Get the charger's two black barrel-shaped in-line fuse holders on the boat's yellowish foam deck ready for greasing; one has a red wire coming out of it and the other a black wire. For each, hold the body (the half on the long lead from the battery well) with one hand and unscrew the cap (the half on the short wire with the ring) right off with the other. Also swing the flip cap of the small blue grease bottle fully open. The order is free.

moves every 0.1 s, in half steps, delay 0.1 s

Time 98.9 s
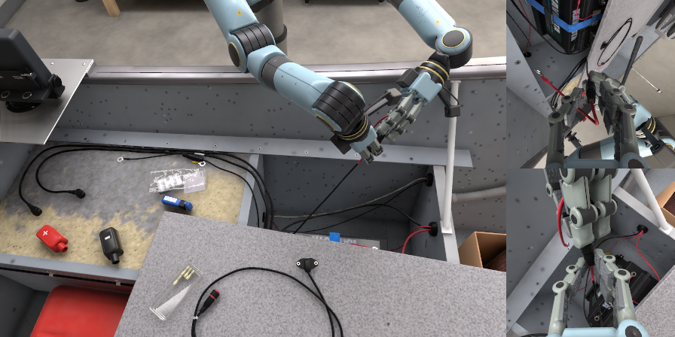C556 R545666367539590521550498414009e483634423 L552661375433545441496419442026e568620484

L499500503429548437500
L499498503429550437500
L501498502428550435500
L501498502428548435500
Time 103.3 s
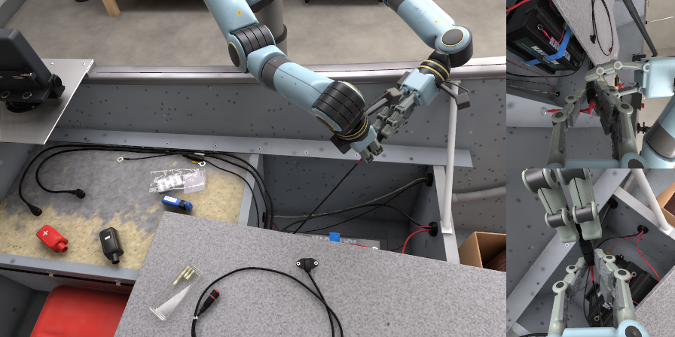C556 R545666368539590521551498414009e483634423 L553661375434545441464411473013e567624485

L501496504572452565500
L501496504568454562500
L501496504545470540500
hold
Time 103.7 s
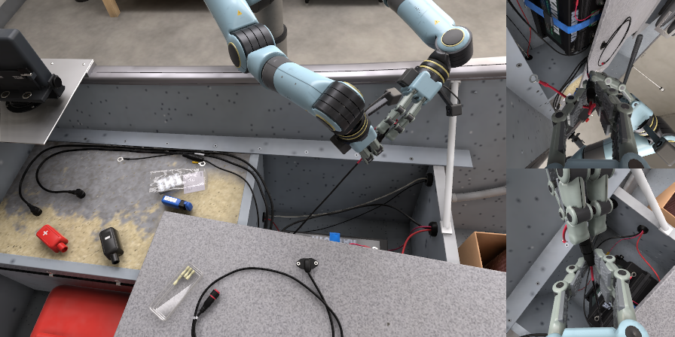C556 R545666368539590521551498414009e483634423 L553661376433546441518433428013e567624485

hold
hold
L501498502500500500500
hold
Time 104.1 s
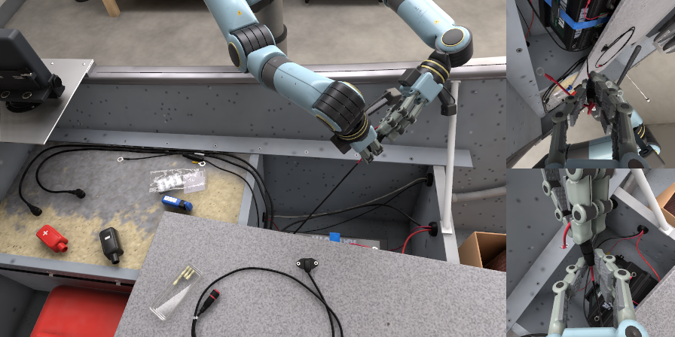C556 R545666368539590521551498414009e483634422 L553661376433546441522436426013e567624485

hold
hold
hold
L501498502500500500500
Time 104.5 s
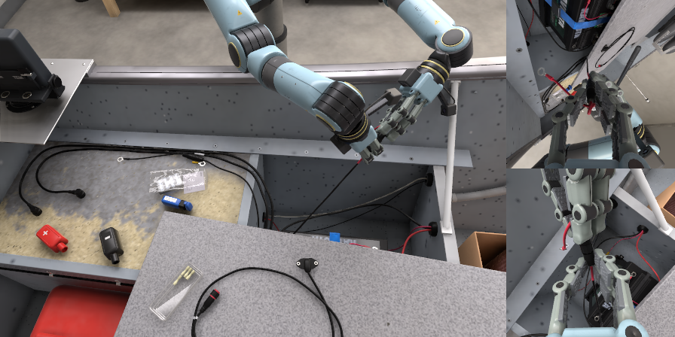C556 R545666367539590521551498414009e483634423 L553661376433546441522436426013e567624485

hold
hold
hold
L501498502500500500513
